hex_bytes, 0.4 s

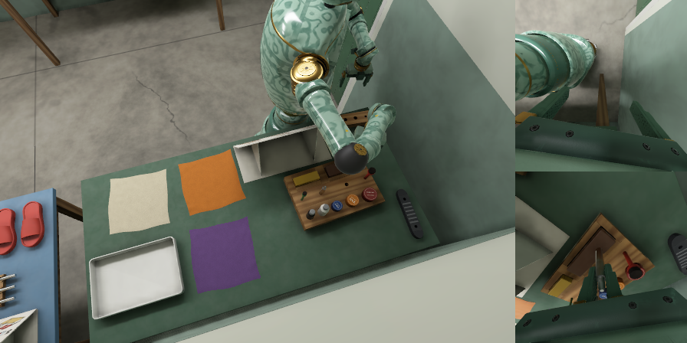R 411 1047 523, -8 97 -23, 96 1 -29, 15. L 471 1153 965, 0 100 0, 100 0 5, 110. Base. Camera 2000, 0 92 39, 100 0 0

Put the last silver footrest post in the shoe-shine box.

5DA76D8BD7318114ECFFF800800800800800800000800800800
